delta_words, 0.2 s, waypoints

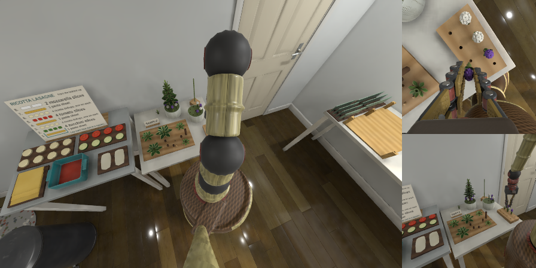R 71 810 539, 0 100 1, 96 0 -26, 16. Base. Camera 959, 0 86 51, 100 0 0

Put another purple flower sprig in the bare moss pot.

R left 15 up 43 away 27 cw 5 close 1 B500500500
